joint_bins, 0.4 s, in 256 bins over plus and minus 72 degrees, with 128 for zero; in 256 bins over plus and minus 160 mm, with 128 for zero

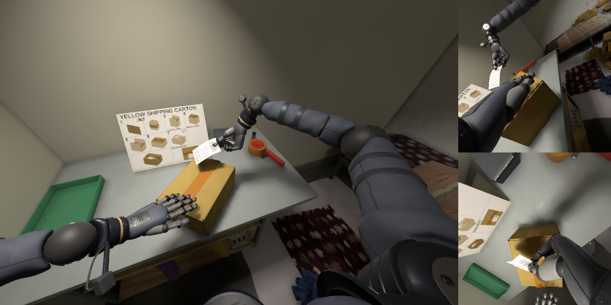R joints 84 47 -81 84 -69 71 -57, 598 -134 1013, 4 94 -33, 6 -33 -94, 0, tips 15 41 124, 17 52 126, 6 45 63, -10 43 56, -22 41 51. L joints 98 59 -124 136 44 -19 34, 374 78 910, 11 -24 -96, -37 89 -27, 30, tips 56 -104 74, 27 -144 97, 4 -153 102, -17 -145 98, -40 -123 85. Torso joints 677. Base. Head -19 41. Camera 130 -27 1396, 71 -24 -66, -32 -95 0

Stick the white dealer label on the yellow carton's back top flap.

129 116 129 110 135 153 92 0 128 128 128 128 128 128 128 128 128 128 128 128 128 128 128 128 128 128 128 128 128 128 78 128 128 128 128 128 128 128 128 128 128 128 128 128 128 128 128 128 128 128 128 128
